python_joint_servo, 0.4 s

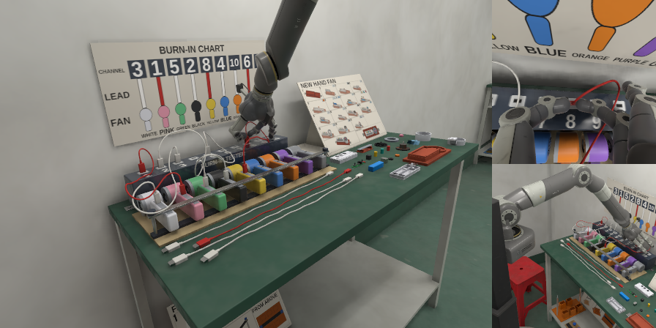R joints 29 67 -3 72 8 5 75, 768 -423 111, 50 -32 -80, -43 -90 9, 8, tips 0 -18 158, 30 95 177, 0 13 161, -30 94 176. Torso joints 904. Base. Camera 325 422 341, 45 -83 -33, -89 -45 -7
arm.servo_j([0.498, 1.176, -0.057, 1.248, 0.138, 0.094, 1.304])
arm.gripper.move(0.008)
arm.move_thumb(0.000, -0.018, 0.158)
arm.move_index(0.030, 0.095, 0.177)
arm.move_middle(0.000, 0.013, 0.161)
arm.move_ring(-0.030, 0.094, 0.176)
torso.move(0.904)
base.move(0.000, 0.000, 0.000)

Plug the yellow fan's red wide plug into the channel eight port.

arm.servo_j([0.499, 1.185, -0.057, 1.240, 0.138, 0.096, 1.302])
arm.gripper.move(0.000)
arm.move_thumb(0.000, -0.005, 0.151)
arm.move_index(0.030, 0.094, 0.177)
arm.move_middle(0.000, -0.007, 0.149)
arm.move_ring(-0.030, 0.094, 0.177)
